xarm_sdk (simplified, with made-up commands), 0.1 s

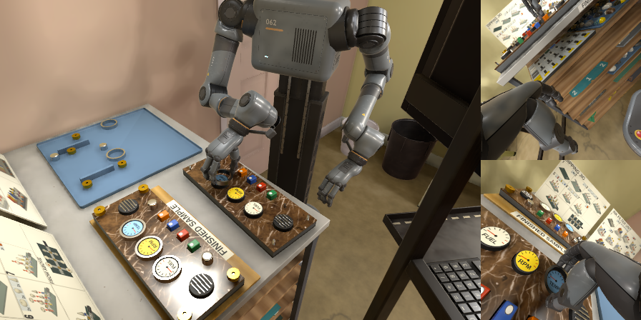R 510 -48 941, 7 -9 -99, 91 -41 10, 55, tips 17 5 124, 26 77 125, 6 77 124, -14 43 56. L 252 251 782, 0 0 -100, -87 50 0, 80, tips 17 2 123, 28 -94 124, 6 -95 125, -17 -96 121. Base. Camera 1131 313 1533, -72 -35 -60, -44 90 1
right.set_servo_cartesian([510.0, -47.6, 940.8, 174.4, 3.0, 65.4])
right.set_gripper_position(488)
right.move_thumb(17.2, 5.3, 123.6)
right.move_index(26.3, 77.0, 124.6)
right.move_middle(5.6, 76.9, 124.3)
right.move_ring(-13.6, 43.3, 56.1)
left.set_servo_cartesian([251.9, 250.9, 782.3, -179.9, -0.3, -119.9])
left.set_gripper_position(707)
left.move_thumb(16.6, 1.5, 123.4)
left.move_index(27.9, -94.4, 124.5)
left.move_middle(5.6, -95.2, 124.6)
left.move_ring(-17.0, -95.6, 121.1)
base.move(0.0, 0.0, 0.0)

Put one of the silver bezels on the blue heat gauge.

right.set_servo_cartesian([511.8, -51.3, 936.8, 174.2, 3.2, 65.5])
right.set_gripper_position(357)
right.move_thumb(19.1, 23.4, 122.6)
right.move_index(25.4, 65.7, 122.7)
right.move_middle(5.6, 69.8, 122.2)
right.move_ring(-13.4, 43.4, 56.1)
left.set_servo_cartesian([251.8, 250.8, 782.3, -179.9, -0.3, -119.9])
left.set_gripper_position(711)
left.move_thumb(16.2, 1.4, 123.5)
left.move_middle(5.6, -94.5, 124.6)
left.move_ring(-16.5, -95.5, 121.1)
